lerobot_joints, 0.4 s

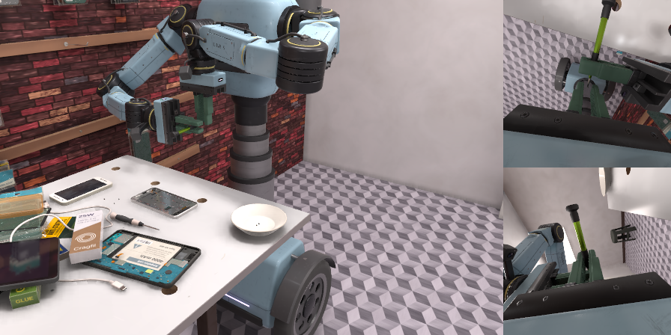R joints 39 36 -70 113 -46 25 6, 325 69 119, -5 100 0, -1 0 -100, 8. L joints 82 26 -82 129 88 -98 -75, 285 59 127, -1 0 -100, 4 -100 0, 14. Torso joints 193. Camera 1041 752 427, -75 -54 -39, -58 81 0
{"right_j1.pos": 39.4, "right_j2.pos": 36.2, "right_j3.pos": -69.9, "right_j4.pos": 112.6, "right_j5.pos": -46.0, "right_j6.pos": 25.0, "right_j7.pos": 5.9, "right_grip.pos": 7, "left_j1.pos": 82.3, "left_j2.pos": 25.9, "left_j3.pos": -81.9, "left_j4.pos": 129.0, "left_j5.pos": 87.8, "left_j6.pos": -97.8, "left_j7.pos": -75.0, "left_grip.pos": 13, "t1.pos": 192.8}

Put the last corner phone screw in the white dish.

{"right_j1.pos": 39.4, "right_j2.pos": 36.2, "right_j3.pos": -70.0, "right_j4.pos": 112.6, "right_j5.pos": -46.0, "right_j6.pos": 24.9, "right_j7.pos": 5.9, "right_grip.pos": 0, "left_j1.pos": 82.3, "left_j2.pos": 25.9, "left_j3.pos": -82.0, "left_j4.pos": 129.1, "left_j5.pos": 87.8, "left_j6.pos": -97.8, "left_j7.pos": -75.0, "left_grip.pos": 9, "t1.pos": 192.8}
